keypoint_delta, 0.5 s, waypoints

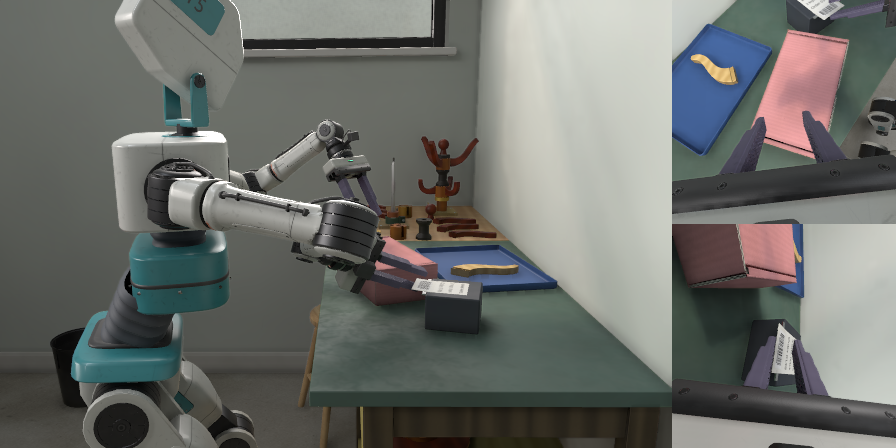R 169 389 1193, 87 38 30, 43 -89 -13, 27. L 83 317 1534, 39 82 -42, -74 0 -68, 58. Base. Camera 1270, 0 22 98, 100 1 0

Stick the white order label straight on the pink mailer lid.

R500496498511475500487524507 L500501501523500521477500479 B500500500
